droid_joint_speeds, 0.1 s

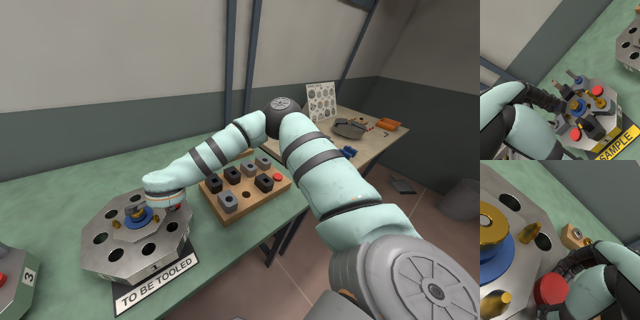R joints 106 47 -100 114 -149 92 -92, 499 -92 932, 0 0 -100, 96 -30 0, 35, tips 13 16 104, 20 64 105, 5 63 105. L joints 141 127 -77 140 153 -118 86, 270 330 1201, 0 0 -100, -100 0 0, 81, tips 13 10 103, 18 -89 104, 3 -90 105. Torso joints 230. Base. Head -36 31. Camera 140 -51 1367, 61 -50 -61, -58 -81 8

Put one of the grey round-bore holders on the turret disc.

[0.00, 0.00, 0.00, 0.00, 0.00, 0.00, 0.00, 0.66, -0.012, -0.180, 0.050, 0.012, 0.097, 0.018, 0.000, 0.094, 0.028, 0.00, 0.00, 0.00, 0.00, 0.00, 0.00, 0.00, 0.00, 0.000, 0.000, 0.000, 0.000, 0.000, 0.000, 0.000, 0.000, 0.000, 0.000, 0.000, 0.000, 0.00, 0.00, 0.00]
